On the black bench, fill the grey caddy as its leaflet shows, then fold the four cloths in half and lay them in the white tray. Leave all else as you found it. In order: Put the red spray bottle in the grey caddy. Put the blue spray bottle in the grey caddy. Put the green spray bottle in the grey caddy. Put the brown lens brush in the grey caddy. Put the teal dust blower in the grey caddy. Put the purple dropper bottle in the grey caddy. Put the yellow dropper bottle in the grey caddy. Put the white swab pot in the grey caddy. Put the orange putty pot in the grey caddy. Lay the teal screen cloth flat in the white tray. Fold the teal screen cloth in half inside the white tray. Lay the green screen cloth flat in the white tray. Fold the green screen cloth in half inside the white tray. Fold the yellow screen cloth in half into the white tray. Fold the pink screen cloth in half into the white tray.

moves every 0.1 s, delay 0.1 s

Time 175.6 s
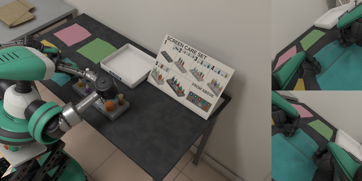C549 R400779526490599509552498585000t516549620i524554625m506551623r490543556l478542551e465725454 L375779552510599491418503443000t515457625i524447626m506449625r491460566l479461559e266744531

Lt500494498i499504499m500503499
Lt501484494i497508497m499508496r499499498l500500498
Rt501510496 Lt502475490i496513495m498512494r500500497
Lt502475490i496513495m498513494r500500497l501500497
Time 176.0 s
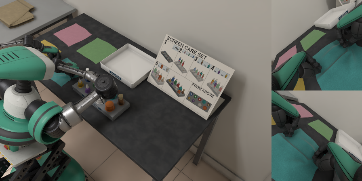C549 R400779526490599509552498586000t516549620i524554625m505550623r490543556l478542551e465725454 L375779552510599491418503443000t515456625i524450626m506450626r490460565l479461558e266744532

Ri498490496 Lr500500497
Lr500500497l501499498
Rm500494497 Lt501480491i494512495r500500497l500500498
Lt500479491r500500497l500500498
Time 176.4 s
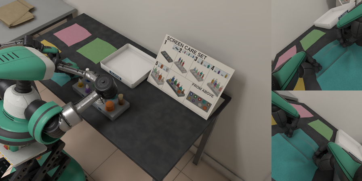C549 R400779526490599509552498586000t516550621i524554625m505551623r490543556l478542551e465725454 L374779552510599491418503443000t518451624i526450626m507455624r490460561l479460555e266744531

Lr500500497l500500498
Li495515494l500499498
Lm498508496r500499498l500499498
hold
Ll500499499
Lr499499499l500499499
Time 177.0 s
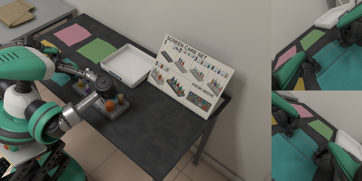C549 R400779526490599509552498586000t516550621i524554625m505550623r490543556l478542551e465725454 L375779552510599491418503443000t517451624i524448626m507455624r491459557l479459552e266744531

hold
Lr499499499
Lr500498499
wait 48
Rt501508496i497491496m500496498r499500501 L500499499t500482492i496514494m499506496r500500501l500500501
R500499499t500499500i498496498m501500500r499499502l501499503 L500497499t499490496i498510497m499502499r500500503l501502502
R500498499t499487503i500504500m501508502r500498505l501498507 L500494499t498505500i499500499m499493501r500502507l500501504
R500497500t499487504i500503500m501507502r500498508l500498505 L500493500t497505500i498502499m500495501r500503508l500502505
